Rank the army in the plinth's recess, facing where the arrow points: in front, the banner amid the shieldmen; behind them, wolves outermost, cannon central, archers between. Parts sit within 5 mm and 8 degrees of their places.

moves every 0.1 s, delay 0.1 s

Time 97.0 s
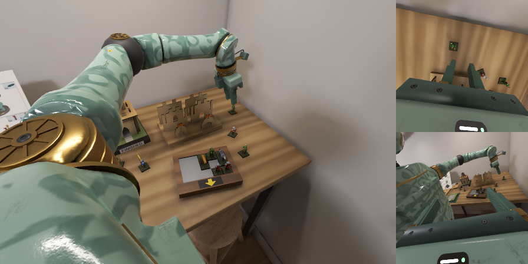C543 R571545243428507569569512571110e589588154 L533600403526596511542499409029e460540356 E555543

L503515513
L501511505501499500500
hold
hold
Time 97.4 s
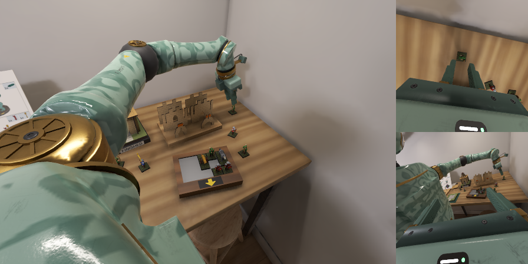C543 R571545243428507569569512571110e589588154 L534605408526596512543500410029e464542356 E555543

hold
hold
hold
L502507501500497500500
L505514502500495500500
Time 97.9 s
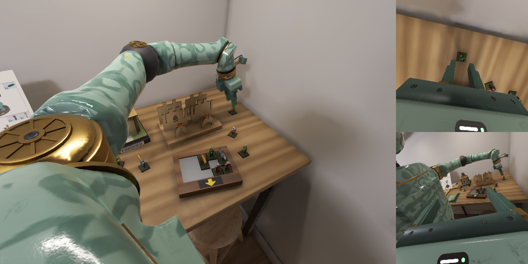C543 R571545243428507569569512571110e589588154 L534606409526596513544500410029e464543356 E555543

L505515501500496500500
L504512501
L502510501
L502509501
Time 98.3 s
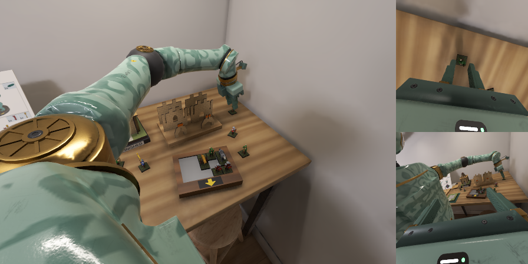C543 R571545243428507569569512571110e589588154 L536612409526596514548500412029e468546356 E555543

L502506501
hold
hold
L499500500500500500483
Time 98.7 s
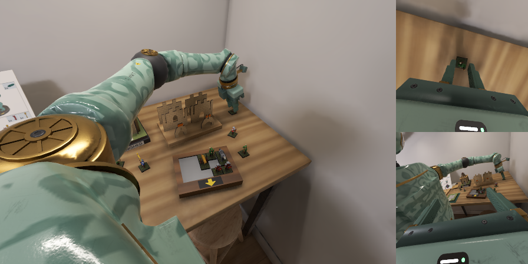C543 R571545243428507569569512571110e589588154 L537614410526596514548500412029e469547356 E555543

hold
hold
hold
L500500500500500500495
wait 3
L499490499500500500508
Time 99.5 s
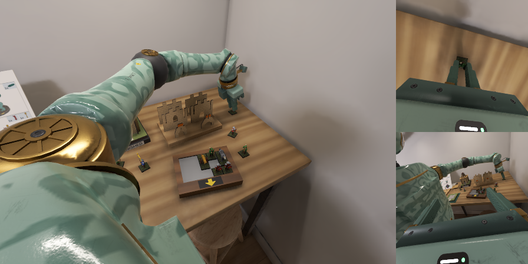C543 R571545243428507569569512571110e589588154 L537614410526596514548500412016e469547356 E555543

L499479498500499500500
L498473494500497500500
L495472487500494500500
L491471475500488500500
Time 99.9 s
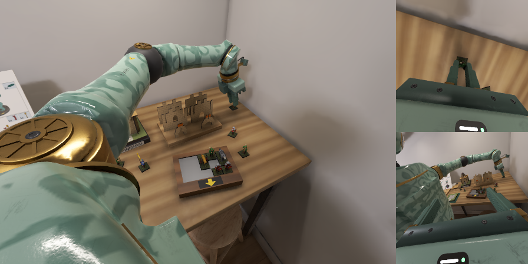C543 R571545243428507569569512571110e589588154 L536604407525596515552500415017e464542356 E555543

L487472462500481500500e466482499
L483477453500477500500
L482482449499475500500
L482487447499473500500
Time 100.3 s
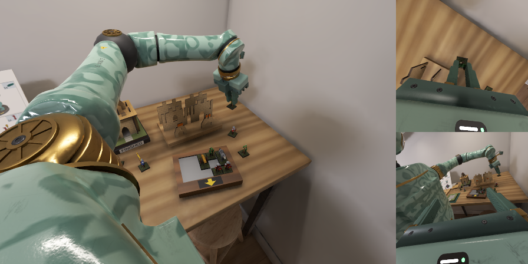C543 R571545243428507569569512571110e589588154 L529594388519595523577500436017e449536355 E555543

L482491445499472500500
L481494444499472500500
L481496443499472500500
L481499443499472500500
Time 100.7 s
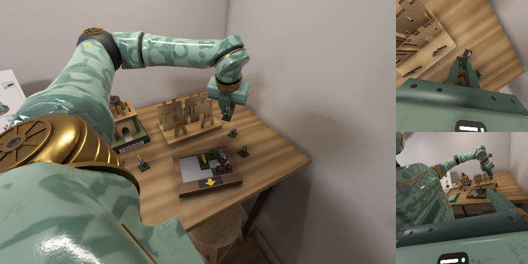C543 R571545243428507569569512571110e589588154 L521591364509595529596500473017e444535354 E555543

L481502443498471500500
L481506445498472500500
L482509448499474501500e519499504
L487510462499481501500e518499503
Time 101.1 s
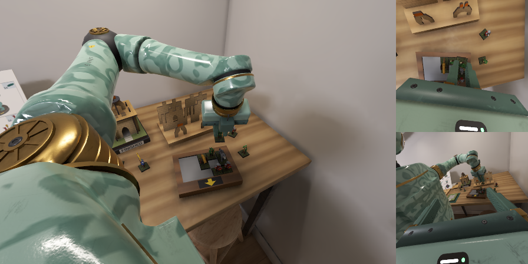C543 R571545243428507569569512571110e589588154 L513593341497595530599499514017e449535355 E555543

L493509479499489500500
L497507491
L499504497
hold
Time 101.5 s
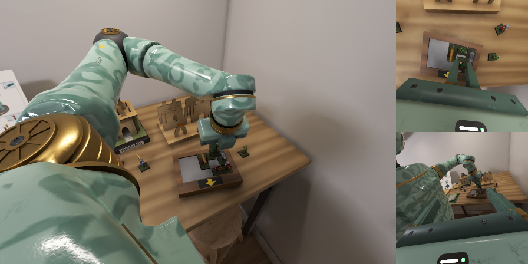C543 R571545243428507569569512571110e589588154 L511596335494596529597499523017e452536355 E555543

L500500499
hold
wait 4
L500508501497500500505
L500516502495500499500
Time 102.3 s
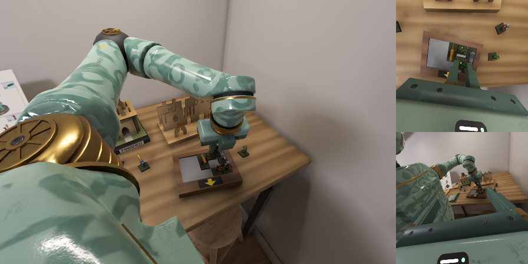C543 R571545243428507569569512571110e589588154 L511597335494596527597500523016e452537355 E555543

L499518503494500498500
L499515502494500498500
L499514500
L500513500
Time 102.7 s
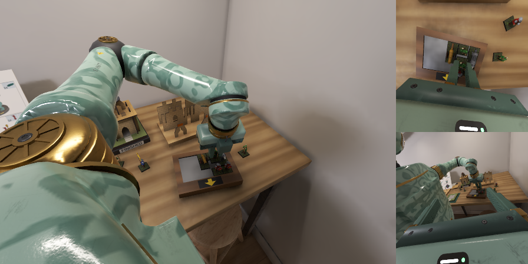C543 R571545243428507569569512571110e589588154 L511604336496598519597500523016e448540355 E555543

L500511500500500500500
L500507500
L499504499
hold
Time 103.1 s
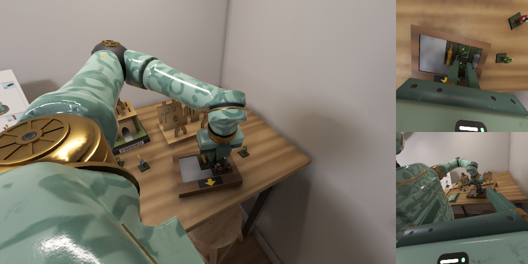C543 R571545243428507569569512571110e589588154 L511608336496598519597500523016e449542355 E555543

L499500501
L500499502
L500500500505500501500
L500501498510500502500
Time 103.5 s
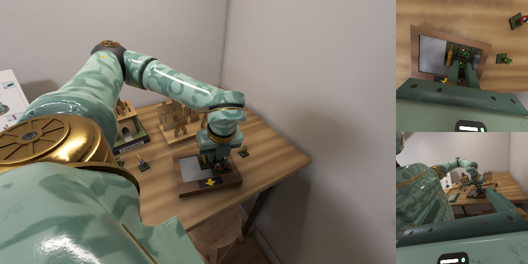C543 R571545243428507569569512571110e589588154 L511608336495597522597499523016e450542355 E555543

L500501498508500502500
L500501499
hold
L499501500
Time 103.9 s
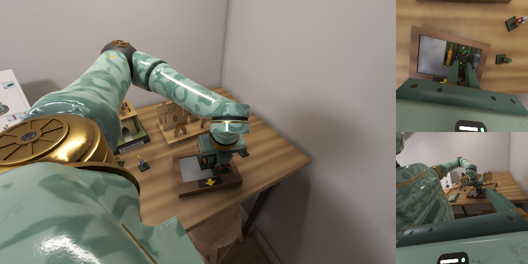C543 R571545243428507569569512571110e589588154 L511609336494596529597499523016e453542356 E555543

hold
hold
L499500500500500500510
L499500500500500500504
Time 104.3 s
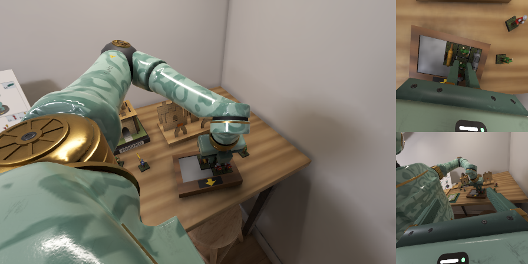C543 R571545243428507569569512571110e589588154 L511609336494596529597500523027e453542356 E555543

hold
L500499500
hold
hold
hold
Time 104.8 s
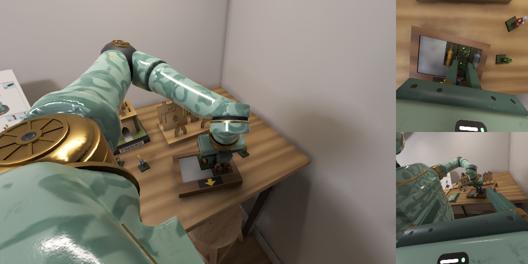C543 R571545243428507569569512571110e589588154 L511609336494596529597500523020e453542356 E555543

hold
L500491500
L499481500
L499471499
L500464499499500500507
L500458499
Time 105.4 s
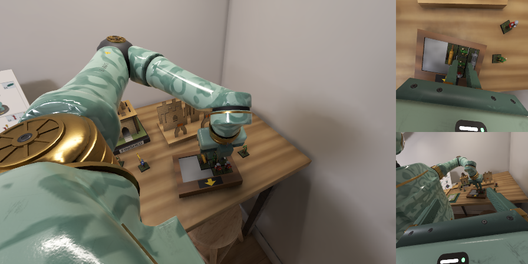C543 R571545243428507569569512571110e589588154 L511599336494596529597499523020e452537355 E555543

L499455500
L499457500
L500465500
L500481500
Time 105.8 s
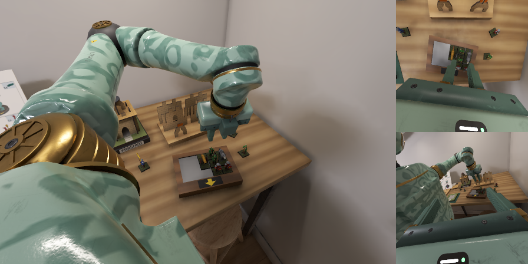C543 R571545243428507569569512571110e589588154 L511581336494596528597499523027e451530355 E555543

L500494500
hold
hold
hold
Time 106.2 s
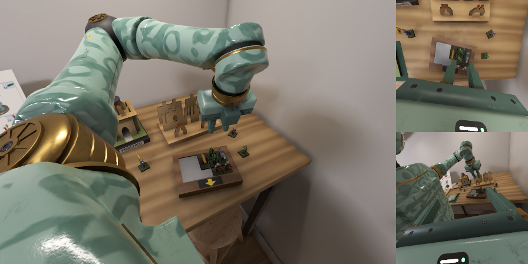C543 R571545243428507569569512571110e589588154 L511578336494596528597500523027e451529355 E555543

hold
B500500504
B500499516
B500499533
B500498549
B500498560
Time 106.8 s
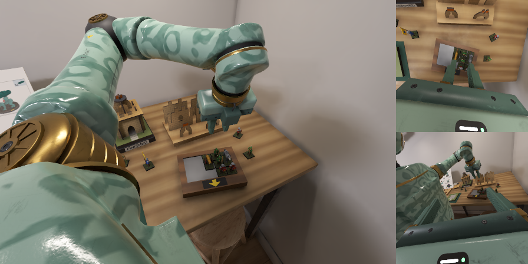C543 R571545243428507569569512571110e591588156 L511578336493596528597500523027e448529354 E554543

B500498565
L499499499 B500498564
B499498559
B499499550
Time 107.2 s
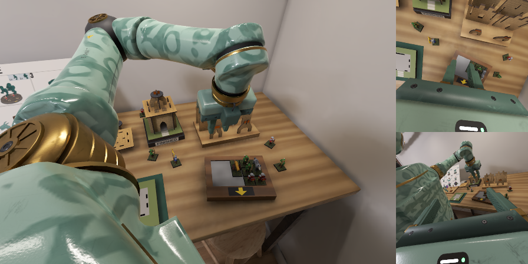C543 R571545243428507569569512571110e591588156 L511578336494596528597500523027e448529354 E555543

B500499534
B500499517
hold
hold
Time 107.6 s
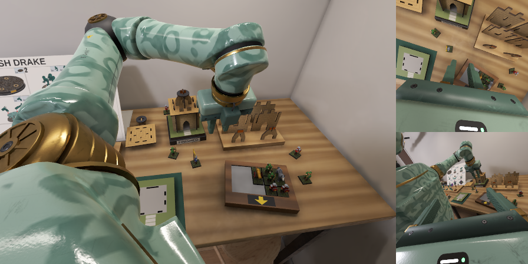C543 R571545243428507569569513571110e589588154 L511578336494596528597500523027e451529354 E555543

hold
hold
hold
hold
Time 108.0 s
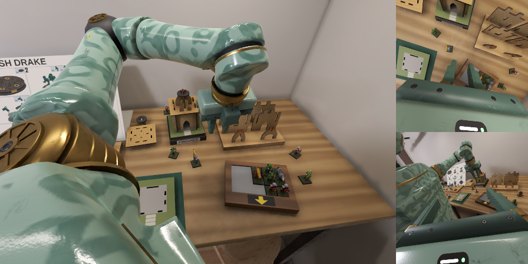C543 R571545243428507569569512571110e589588154 L511578336494596528597500523027e451529355 E555543

R499498499 L499498500
R499492499e501487494 L499492500e500499500
R499484499e501473489 L499484499e500494499
R498477499e501467490 L499477498e499487498
R498476499e501468493 L499475499e499484497
